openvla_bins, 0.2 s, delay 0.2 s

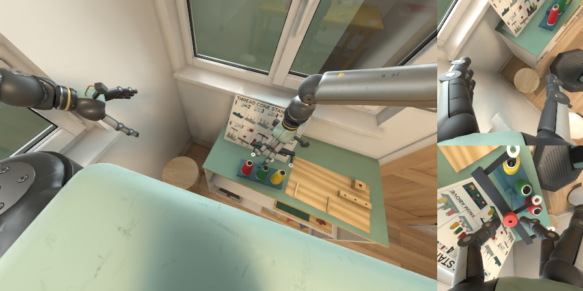R 259 0 659, 0 51 86, -73 59 -35, 32, tips 0 -26 145, 23 102 129, 0 24 147, -23 101 131. L -301 -112 503, 52 3 85, 20 97 -16, 126, tips 0 76 145, 23 -74 147, 0 -74 147, -23 -74 147. Base. Camera 840, 0 -51 -86

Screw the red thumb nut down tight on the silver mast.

128 128 128 130 143 153 18 128 131 128 128 128 128 128 126 128 128 128 128 128 128 128 128 128 128 255 128 128 128 128 128 128 128 128 128 128 128 128 128 128 128
